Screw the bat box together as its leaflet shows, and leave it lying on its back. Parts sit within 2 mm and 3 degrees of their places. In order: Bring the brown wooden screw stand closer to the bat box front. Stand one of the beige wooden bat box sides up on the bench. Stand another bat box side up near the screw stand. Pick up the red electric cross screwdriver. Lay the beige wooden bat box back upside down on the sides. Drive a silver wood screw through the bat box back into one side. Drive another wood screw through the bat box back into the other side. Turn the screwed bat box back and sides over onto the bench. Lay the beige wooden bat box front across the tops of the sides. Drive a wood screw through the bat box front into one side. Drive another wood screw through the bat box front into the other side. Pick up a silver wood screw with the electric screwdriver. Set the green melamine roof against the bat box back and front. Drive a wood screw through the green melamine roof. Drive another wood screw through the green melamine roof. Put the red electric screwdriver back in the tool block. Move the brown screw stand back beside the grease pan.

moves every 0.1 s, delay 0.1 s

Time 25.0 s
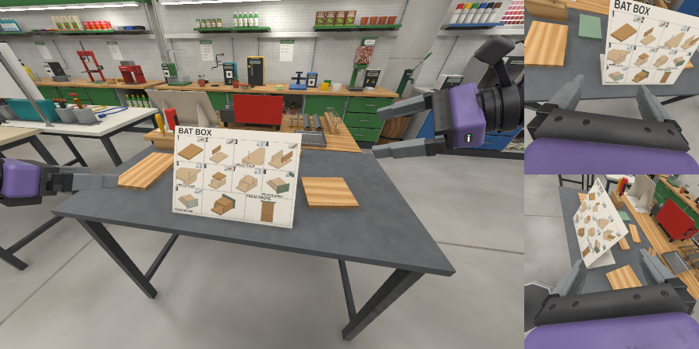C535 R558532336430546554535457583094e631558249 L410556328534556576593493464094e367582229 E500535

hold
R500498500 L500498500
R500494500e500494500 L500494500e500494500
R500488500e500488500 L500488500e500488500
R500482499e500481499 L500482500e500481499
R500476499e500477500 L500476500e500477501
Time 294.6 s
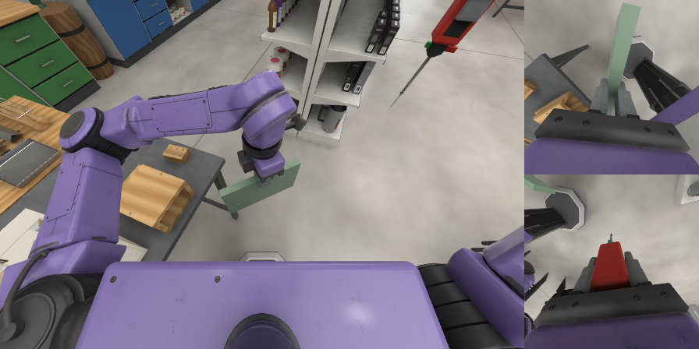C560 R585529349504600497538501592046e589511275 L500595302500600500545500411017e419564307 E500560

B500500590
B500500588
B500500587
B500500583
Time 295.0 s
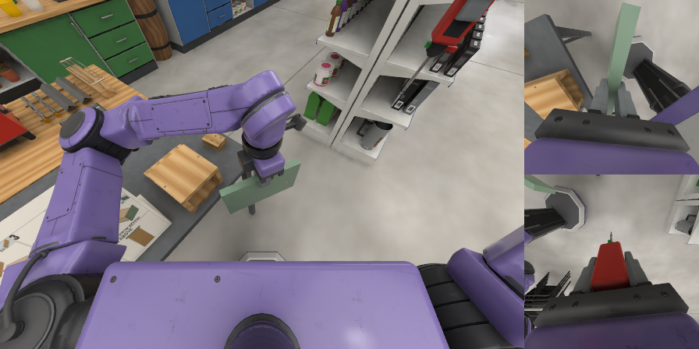C560 R585529349504600497538501592046e589511275 L500595302500600500545500411017e420564307 E500560

B500500579
B500500574
B500500569
B500500563
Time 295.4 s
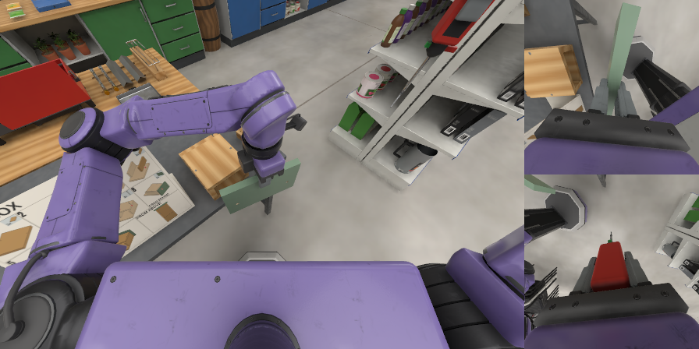C560 R585529349504600497538501592046e589511275 L500595302500600500545500411017e420564307 E500560

B500500556
R501498498 B500500549
L501499499 B500500541
B500500533
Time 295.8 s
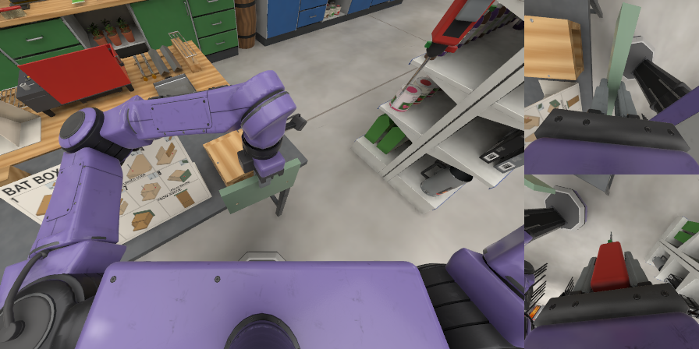C560 R585528349504600497538501592046e589511275 L500595302500600500545500411017e420564307 E500560

R501499498 B500500524
L501499499500501500500 B500500515
R502499498
hold
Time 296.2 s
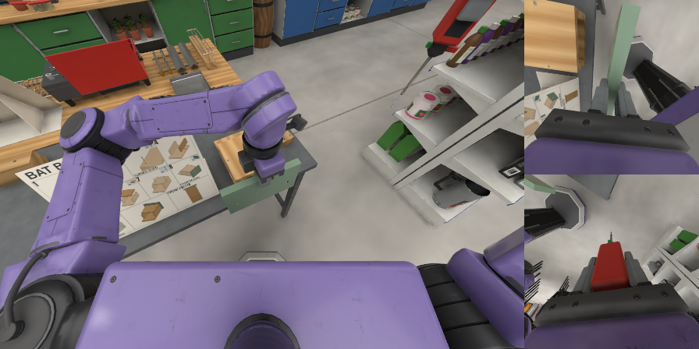C560 R585528349504600497538501592046e589511275 L500595302500600500544500410017e420564307 E500560

hold
hold
hold
hold
hold
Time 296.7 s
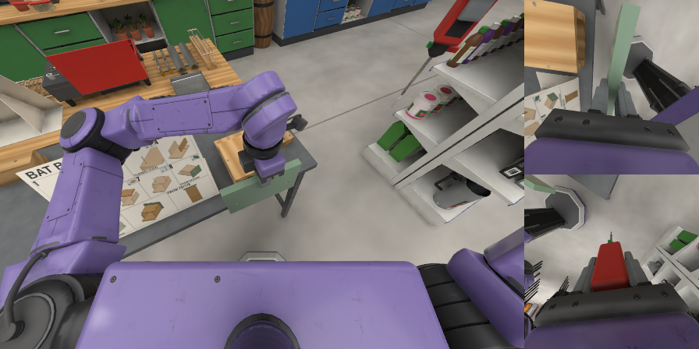C560 R585529349504600497538501592046e589511275 L500595302500600500544500410017e420564308 E500560

hold
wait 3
L499495503
L499494507
L500508516500499500500
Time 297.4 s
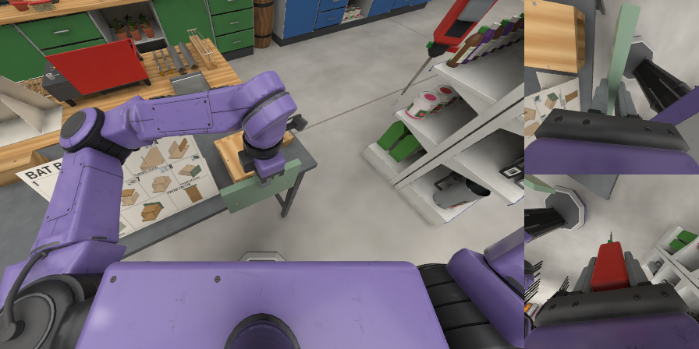C560 R585529349504600497538501592046e589511275 L500594302500600500544500410017e420563307 E500560

L500529524
L500545530500498500500
L499550533
L499551533500498500500
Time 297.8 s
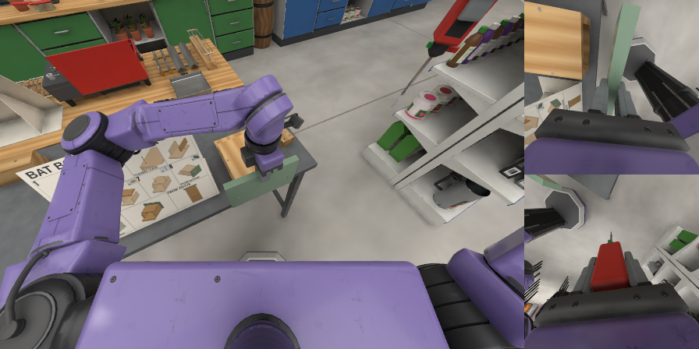C560 R585528349504600497538501592046e589511275 L500605311500600500545500411017e418569307 E500560

L499550531501498500500
L498544526
L497536520e498522497
L497524513e498518497
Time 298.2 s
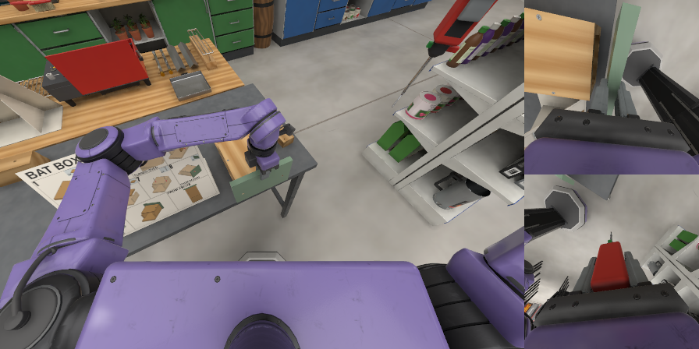C560 R585529349504600497538501592046e589511275 L499622322500600500547500412017e417578306 E500560

L498514507e499511498
L499505503e499504499
Le500500500
hold
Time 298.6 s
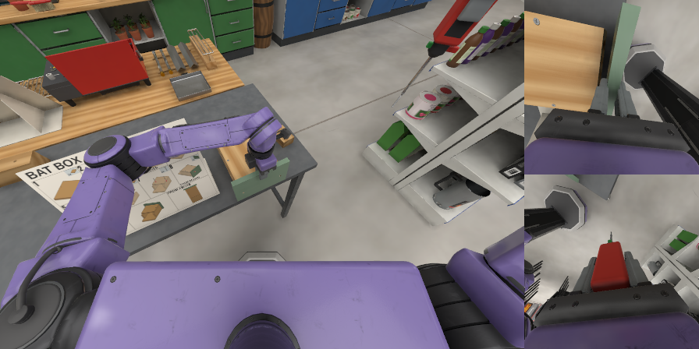C560 R585529349504600497538501592046e589511275 L499628324500600500547500412017e417581306 E500560

hold
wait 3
L499498499
L498498499
hold
